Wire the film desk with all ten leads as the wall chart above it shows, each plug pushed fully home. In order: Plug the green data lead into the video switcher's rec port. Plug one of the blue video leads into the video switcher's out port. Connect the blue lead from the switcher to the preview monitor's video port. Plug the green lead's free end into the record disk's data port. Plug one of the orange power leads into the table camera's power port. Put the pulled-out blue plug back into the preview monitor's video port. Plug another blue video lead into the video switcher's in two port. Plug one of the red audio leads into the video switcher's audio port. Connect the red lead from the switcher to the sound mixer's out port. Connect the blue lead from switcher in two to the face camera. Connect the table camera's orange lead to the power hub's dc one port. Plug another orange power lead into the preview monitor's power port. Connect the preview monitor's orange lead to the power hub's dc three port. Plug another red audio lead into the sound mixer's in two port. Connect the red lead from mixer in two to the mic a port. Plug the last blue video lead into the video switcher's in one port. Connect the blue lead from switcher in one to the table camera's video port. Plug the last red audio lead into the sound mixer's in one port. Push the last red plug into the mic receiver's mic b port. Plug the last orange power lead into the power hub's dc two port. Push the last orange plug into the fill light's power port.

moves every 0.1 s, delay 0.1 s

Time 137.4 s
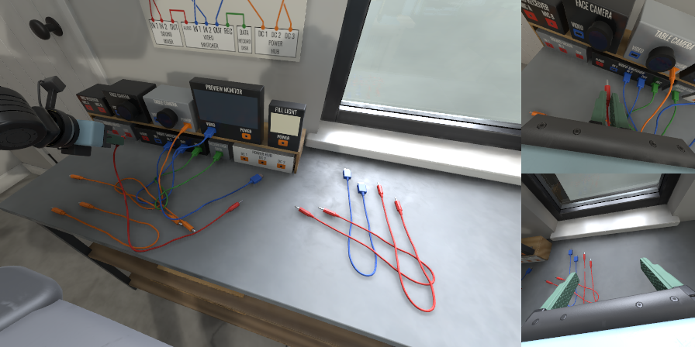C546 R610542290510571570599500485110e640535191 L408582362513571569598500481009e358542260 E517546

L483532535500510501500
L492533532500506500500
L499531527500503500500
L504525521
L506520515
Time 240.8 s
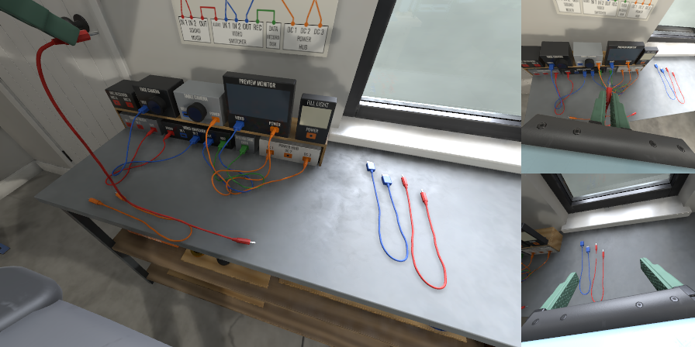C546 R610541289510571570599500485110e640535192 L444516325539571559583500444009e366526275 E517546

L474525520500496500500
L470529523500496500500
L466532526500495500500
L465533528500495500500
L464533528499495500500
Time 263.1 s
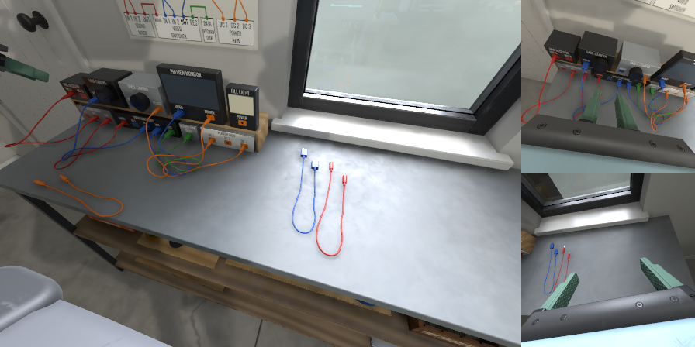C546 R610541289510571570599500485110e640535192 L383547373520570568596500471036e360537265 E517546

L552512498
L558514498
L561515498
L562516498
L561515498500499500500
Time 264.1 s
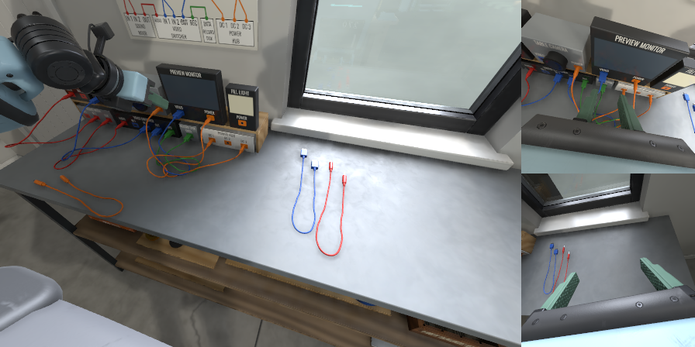C546 R610541289510571570599500485110e640535192 L445563371519570569596500473036e374537288 E517546

L562515497e536500535
L562515497499500500500
L562514498
L562516498
L561515498e548504526
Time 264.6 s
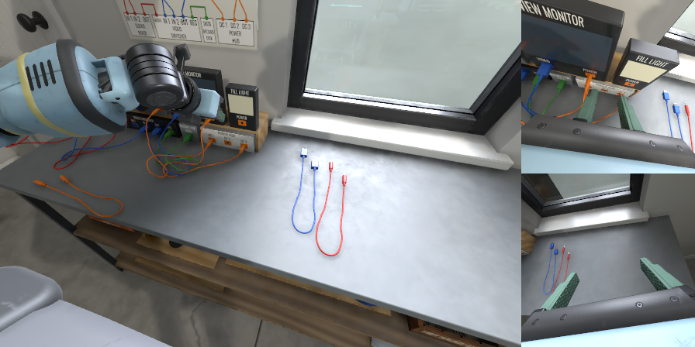C546 R610541289510571570599500485110e640535192 L482572370519571568596500473036e397539306 E517546

L561515498e552503523
L562514498e556505520
L562516497500499500500e558507516
L561516498e559507511
L559518499e558508506
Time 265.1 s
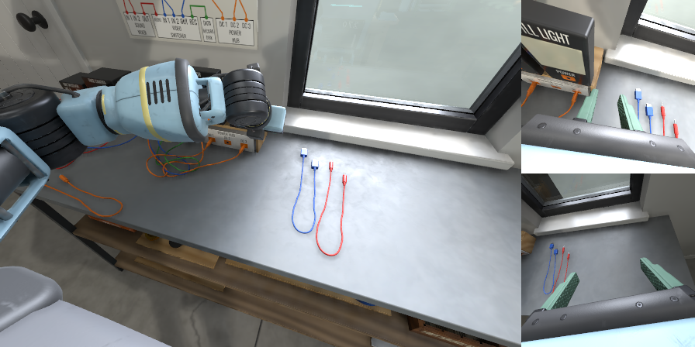C546 R610541289510571570599500485110e640535192 L516580369518571568596500474036e427542315 E517546

L556521501
L546528504
L534533508
L519532509
L508526509
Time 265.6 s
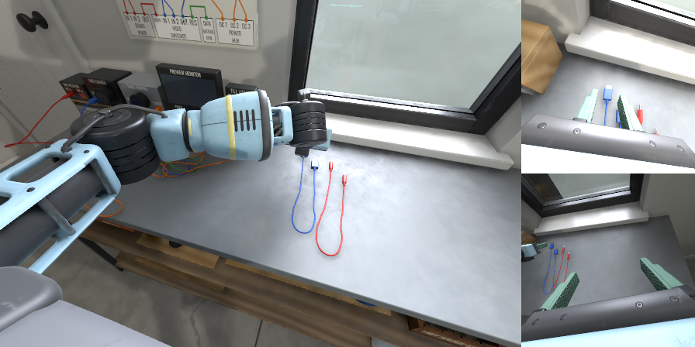C546 R610541289510571570599500485110e640535192 L535595372518571568596501474036e450550314 E517546

L501514506
L499505502
hold
hold
Le499498500
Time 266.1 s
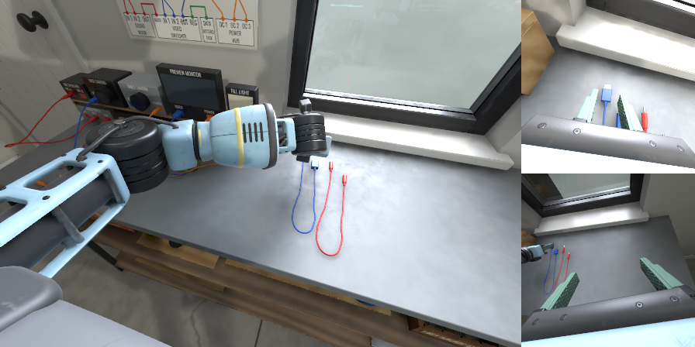C546 R610541289510571570599500485110e640535192 L535598373519571568596500473036e451553314 E517546

L500502500500498500500
L500504500500496499500
L500507500500496500500
L499506501500496500500
L500506500
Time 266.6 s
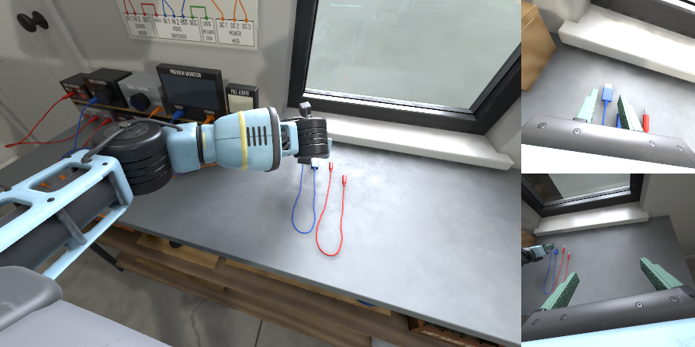C546 R610541289510571570599500485110e640535192 L535600373515571569598500479036e453554313 E517546

L500505500
L500505501
L500505502
L501505502
L501505503
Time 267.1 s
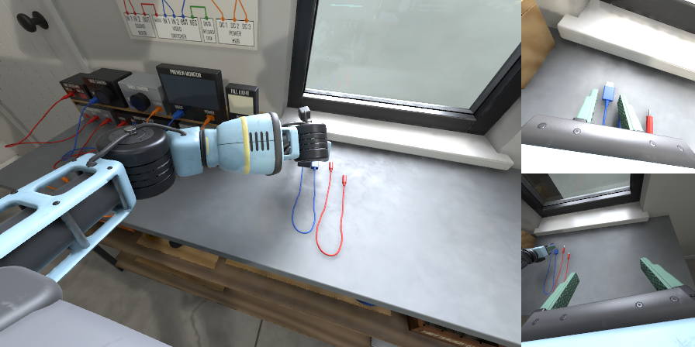C546 R610541289510571570599500485110e640535192 L535603374515571569598500480036e454555313 E517546

L501504504
L500504504
L500504504
L500500500
hold
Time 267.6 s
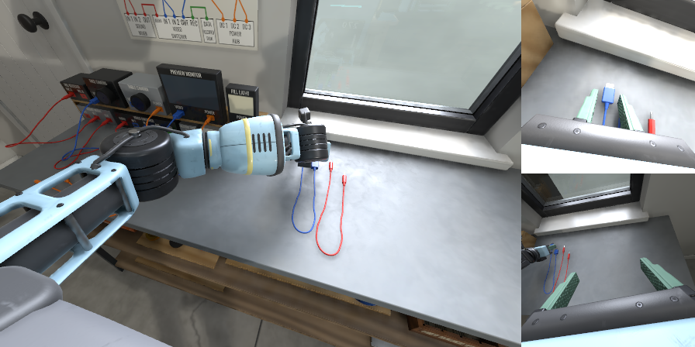C546 R610541289510571570599500485110e640535191 L535604375514571569598500480036e455556312 E517546

hold
hold
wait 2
L500501500500500500464
hold
hold
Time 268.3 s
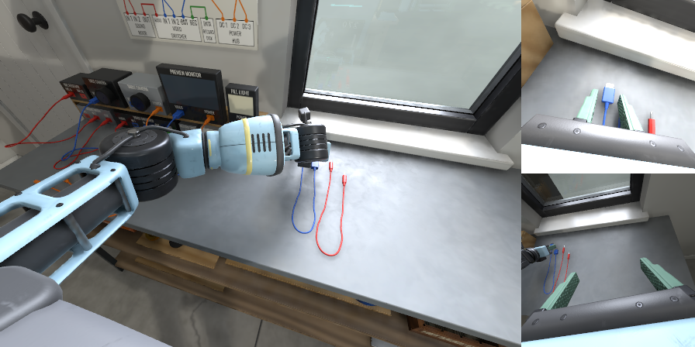C546 R610541289510571570599500485110e640535192 L535604375514570569598500480019e455556312 E517546

hold
hold
L500492498
L499480496
L497465493
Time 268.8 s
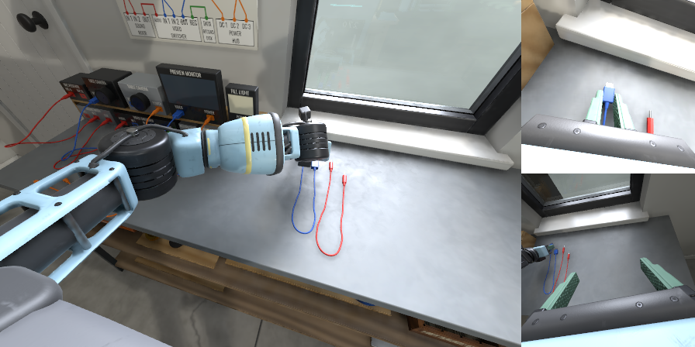C546 R610541289510571570599500485110e640535191 L535600374515571569598500479019e453554313 E517546

L495456489500501500500e487479505
L492452484500502500500e484474506
L489451480500503500500e480474505
L486453476499505500500e477477504
L483455473499506500500e475478503
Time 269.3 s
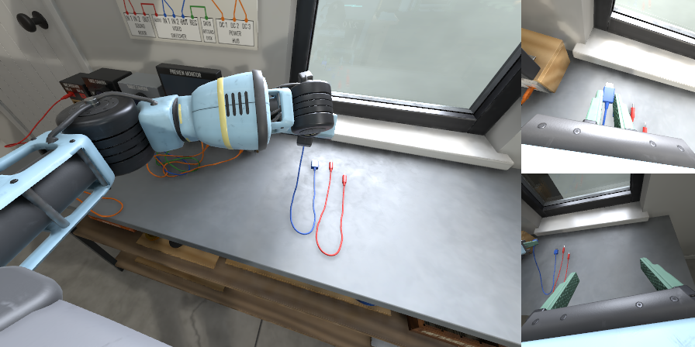C546 R610541289510571570599500485110e640535191 L529572363520571568596499473019e444542316 E517546

L481457470500506501500e474479501
L480458469500506501500e474478499
L480458469500507500500
L480459469500507500500
L480459468499507501500
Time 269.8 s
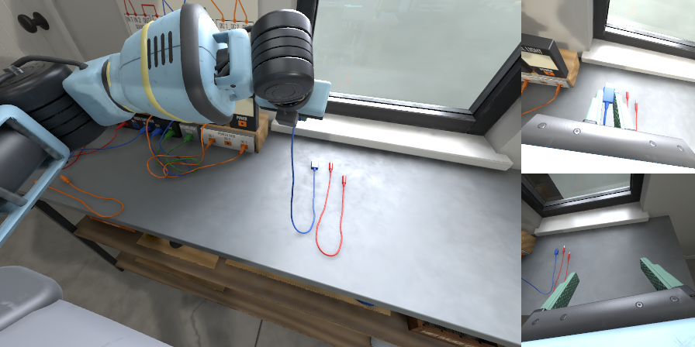C546 R610542290510571570599500485110e640535191 L519550346528570566592500461019e430531315 E517546

L480458468499507501500
L480458468500507500500e481477493
L480459468500506500500e482475492
L478460469499506500500
L476460470499507500500
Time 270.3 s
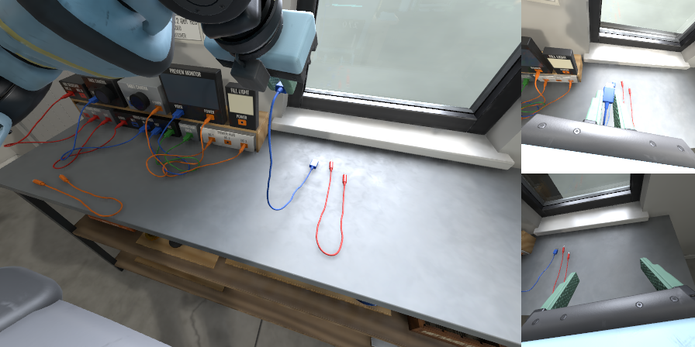C546 R610541289510571570599500485110e640535192 L508529330535570562587500451019e419519312 E517546

L469466474500506500500
L460472480500505501500
L451482488500504501500
L446493495499502500500e449509480
L444502501499501500500e446516476
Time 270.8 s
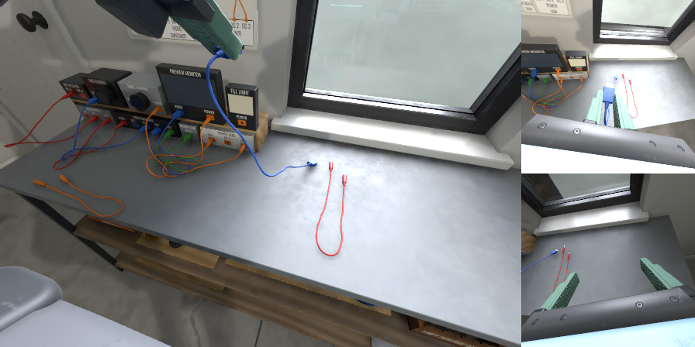C546 R610541289510571570599500485110e640535192 L483517321540570559583500444019e399518304 E517546

L444506505e449519472
L445508507e450521467
L445508507e452521462
L445507506e456519458
L445507506e460515453
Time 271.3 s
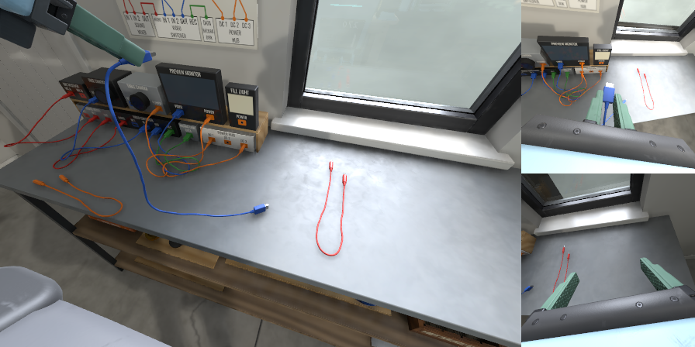C546 R610541289510571570599500485110e640535191 L456521324540571558582500443019e373529285 E517546

L446510508
L447513510500498500500
L448516513500497500500
L450519516500495500500
L453524519500494500500
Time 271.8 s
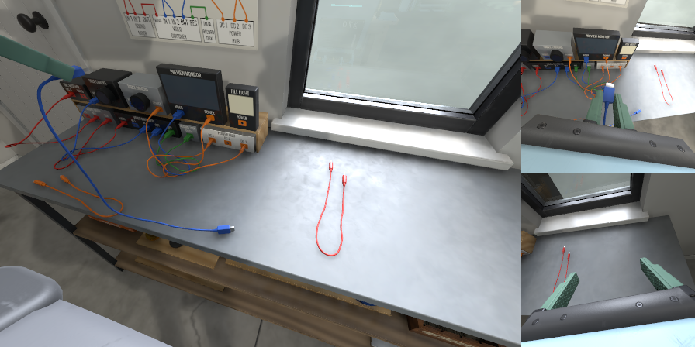C546 R610541289510571570599500485110e640535191 L427529331538571560585500447019e357535259 E517546

L457528522500493500500
L459531524500492500500e494503475
L461533525500491500500
L462533526500491500500
L462533527500491500500
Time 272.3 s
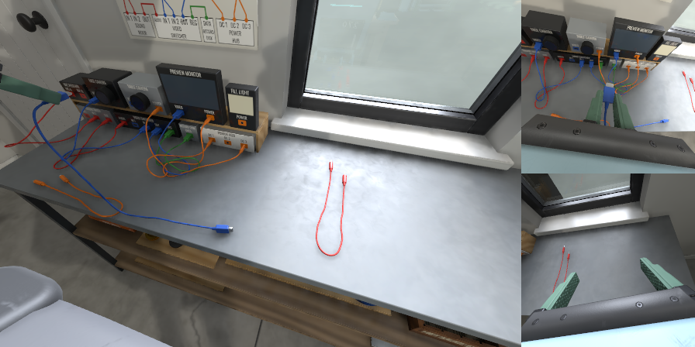C546 R610541289510571570599500485110e640535192 L403547345528571565592499461019e354535246 E517546

L465534529500492500500
L468535531500493500500
L475536535501494501500
L481536538501496500500
L488535541500498500500
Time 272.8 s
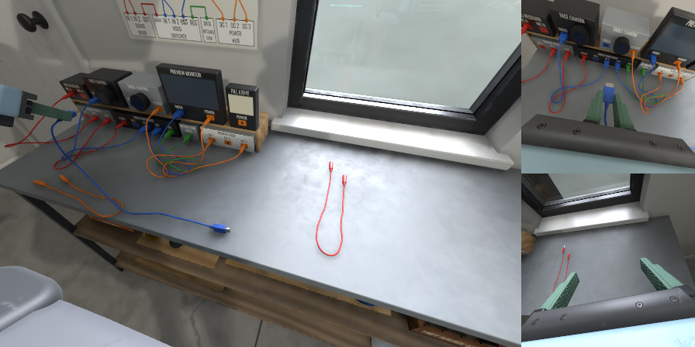C546 R610541289510571570599500485110e640535192 L389565361521570568595499470019e355536251 E517546

L493535543
L497536544
L500536544
L502536543
L504537541e521513539
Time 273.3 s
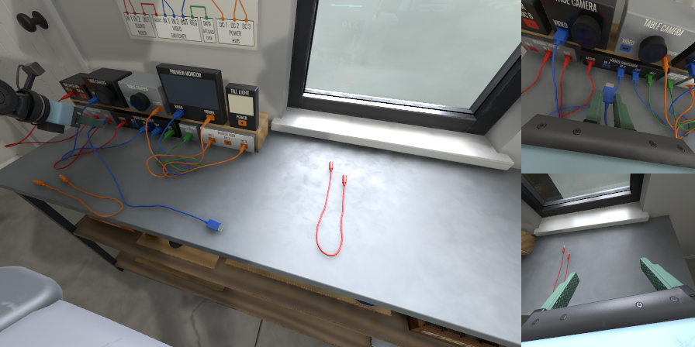C546 R610541289510571570599500485110e640535192 L386586386521571567596500471019e363542271 E517546

L506535535e521511534
L508529529
L508524522
L507518516
L504511510
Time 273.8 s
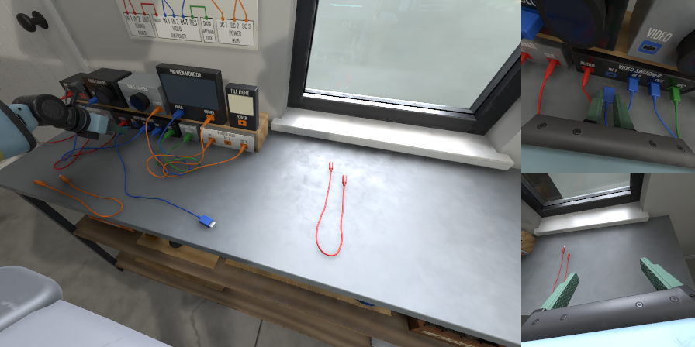C546 R610541289510571570599500485110e640535191 L389600399521571568596500471019e372548285 E517546

hold
hold
hold
hold
L501500501500501500500
L501499503
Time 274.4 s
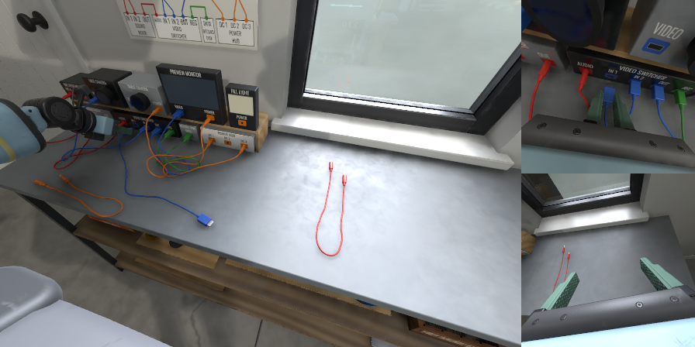C546 R610541289510571570599500485110e640535192 L389600399521571568596500471019e373549286 E517546

L501498504
L501498505
L501499505
L502500506
L501500506
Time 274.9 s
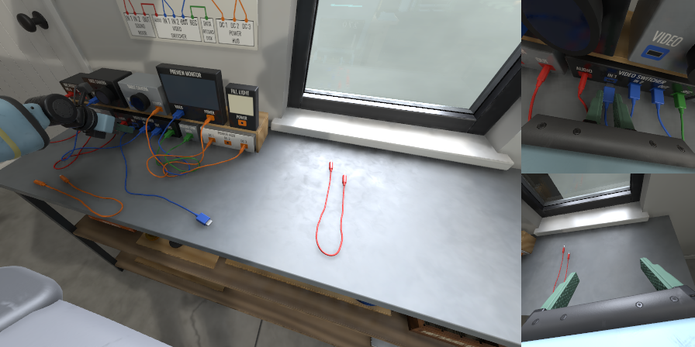C546 R610541289510571570599500485110e640535192 L390600402521571568595500470019e376549289 E517546

L502500505
L502500505
L502500506
L502500507
L503500509
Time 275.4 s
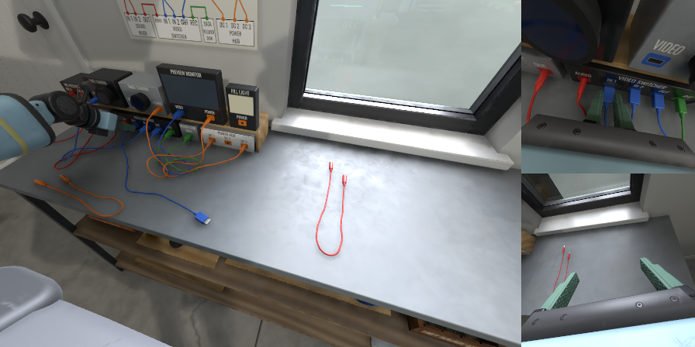C546 R610541289510571570599500485110e640535192 L390600404521571567595500470019e378550291 E517546

L503500510
L504501511
L503500510
L500501501501500500500
hold
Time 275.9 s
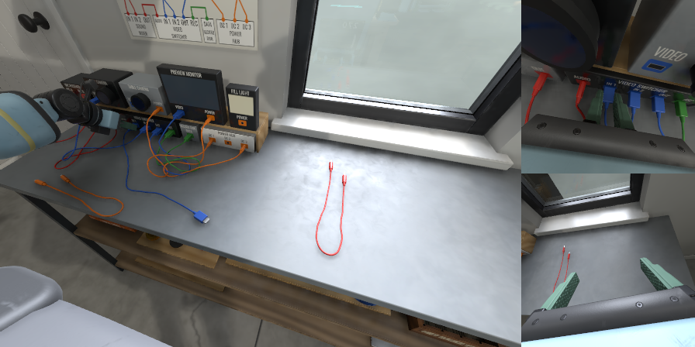C545 R610541290510571570599500485110e640535192 L391600406521572566595500470019e379550293 E517546

hold
hold
hold
hold
L500501500
hold
